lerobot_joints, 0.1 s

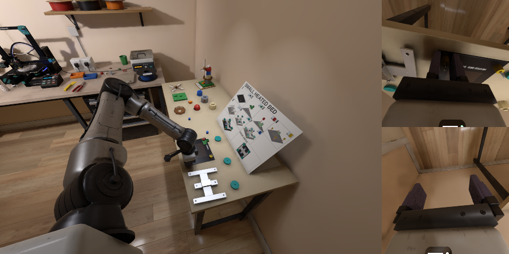R joints 68 38 -78 134 77 -100 92, 351 -121 937, 0 0 -100, -1 100 0, 94. L joints 40 93 -77 125 69 -59 36, 288 466 818, 1 0 -100, 4 100 0, 23. Torso joints 390. Base. Head 73 45. Camera 184 78 1462, 21 68 -70, 96 -29 0
{"right_j1.pos": 68.5, "right_j2.pos": 38.4, "right_j3.pos": -77.9, "right_j4.pos": 133.7, "right_j5.pos": 76.6, "right_j6.pos": -100.5, "right_j7.pos": 91.7, "right_grip.pos": 100, "left_j1.pos": 40.4, "left_j2.pos": 93.3, "left_j3.pos": -76.6, "left_j4.pos": 124.9, "left_j5.pos": 69.1, "left_j6.pos": -58.9, "left_j7.pos": 35.7, "left_grip.pos": 24, "t1.pos": 390.0, "forward.pos": 0.0, "left.pos": 0.0, "turn_left.pos": 0.0, "pan.pos": 72.9, "tilt.pos": 44.7}

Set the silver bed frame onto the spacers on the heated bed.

{"right_j1.pos": 68.5, "right_j2.pos": 38.3, "right_j3.pos": -78.0, "right_j4.pos": 133.7, "right_j5.pos": 76.5, "right_j6.pos": -100.5, "right_j7.pos": 91.8, "right_grip.pos": 100, "left_j1.pos": 41.0, "left_j2.pos": 94.5, "left_j3.pos": -75.5, "left_j4.pos": 126.0, "left_j5.pos": 70.6, "left_j6.pos": -60.1, "left_j7.pos": 35.1, "left_grip.pos": 32, "t1.pos": 390.1, "forward.pos": -0.1, "left.pos": 0.0, "turn_left.pos": 0.0, "pan.pos": 72.8, "tilt.pos": 44.7}
